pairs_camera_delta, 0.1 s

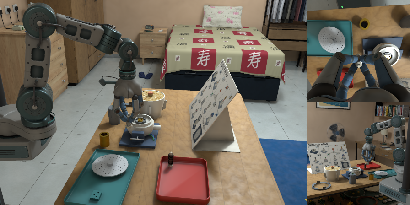R -95 54 1141, -1 91 41, 81 -23 54, 14, tips 0 -17 157, 17 0 157, 0 17 157, -16 0 157. Base. Camera 675, 1 -91 -41

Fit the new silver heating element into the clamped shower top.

position x=+17 y=-26 z=+46 rotation rx=+0.3 ry=-22.3 rz=-10.1 grip=-14 thumb thumb_x=+0 thumb_y=+13 thumb_z=-6 index index_x=-21 index_y=+0 index_z=-12 middle middle_x=+0 middle_y=-21 middle_z=-11 ring ring_x=+21 ring_y=+0 ring_z=-12 | base forward=+0 left=+0 turn_left=+0.0
